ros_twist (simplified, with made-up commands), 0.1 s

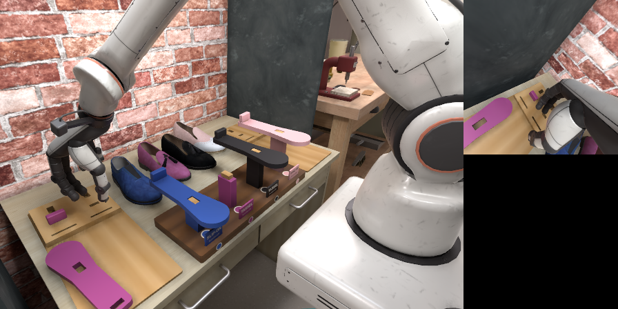R 628 298 110, -10 -5 -99, 91 40 -11, 55, tips 22 28 177, 33 104 178, 9 105 178, -14 57 94, -31 55 85. Base. Camera 28 453 495, 60 -64 -48, -73 -68 0

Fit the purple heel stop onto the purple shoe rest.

twist: {linear: {x: 0.113, y: 0.101, z: -0.048}, angular: {x: 0.06, y: -0.12, z: -0.53}}
gripper: {position: 0.055}
thumb: {thumb_x: 0.000, thumb_y: 0.000, thumb_z: 0.000}
index: {index_x: 0.000, index_y: 0.000, index_z: 0.000}
middle: {middle_x: 0.000, middle_y: 0.000, middle_z: 0.000}
ring: {ring_x: 0.000, ring_y: 0.000, ring_z: 0.000}
little: {little_x: 0.000, little_y: 0.000, little_z: 0.000}
cmd_vel: {linear: {x: 0.000, y: 0.000}, angular: {z: 0.00}}
